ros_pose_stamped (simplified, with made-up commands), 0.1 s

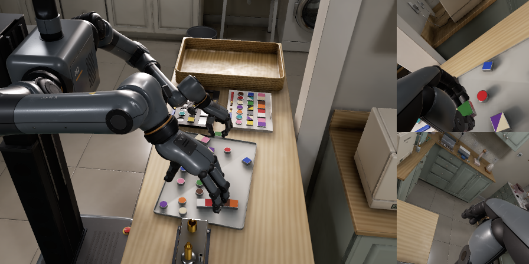R 503 -486 451, 0 0 -100, 94 -35 0, 96, tips 17 -13 122, 29 106 123, 6 107 125, -18 107 121. L 549 145 74, 2 -2 -100, -100 -6 -2, 24, tips 17 -26 124, 25 -67 124, 6 -67 124, -13 -42 58. Base. Camera 534 -1025 1033, -4 77 -63, 100 7 2
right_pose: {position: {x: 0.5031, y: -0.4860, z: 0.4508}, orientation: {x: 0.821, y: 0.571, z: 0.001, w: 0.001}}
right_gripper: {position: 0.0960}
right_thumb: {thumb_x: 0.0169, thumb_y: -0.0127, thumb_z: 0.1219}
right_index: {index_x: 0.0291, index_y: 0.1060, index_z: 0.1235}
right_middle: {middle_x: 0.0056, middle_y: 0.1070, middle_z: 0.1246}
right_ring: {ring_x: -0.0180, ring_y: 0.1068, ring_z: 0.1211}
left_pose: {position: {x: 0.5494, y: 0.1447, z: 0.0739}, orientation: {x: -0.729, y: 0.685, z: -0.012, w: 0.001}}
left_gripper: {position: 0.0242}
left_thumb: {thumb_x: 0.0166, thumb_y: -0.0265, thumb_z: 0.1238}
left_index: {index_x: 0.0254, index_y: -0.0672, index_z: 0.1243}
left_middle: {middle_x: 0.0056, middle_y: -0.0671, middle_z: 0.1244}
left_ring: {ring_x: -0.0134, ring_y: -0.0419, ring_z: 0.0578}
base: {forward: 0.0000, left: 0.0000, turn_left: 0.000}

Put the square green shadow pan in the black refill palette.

right_pose: {position: {x: 0.5029, y: -0.4860, z: 0.4508}, orientation: {x: 0.821, y: 0.571, z: 0.001, w: 0.001}}
left_pose: {position: {x: 0.5379, y: 0.2051, z: 0.0738}, orientation: {x: -0.717, y: 0.697, z: -0.010, w: -0.005}}
left_gripper: {position: 0.0098}
left_thumb: {thumb_x: 0.0177, thumb_y: -0.0331, thumb_z: 0.1221}
left_index: {index_x: 0.0254, index_y: -0.0637, index_z: 0.1235}
left_middle: {middle_x: 0.0056, middle_y: -0.0636, middle_z: 0.1234}
left_ring: {ring_x: -0.0133, ring_y: -0.0420, ring_z: 0.0577}
base: {forward: 0.0000, left: 0.0001, turn_left: 0.000}
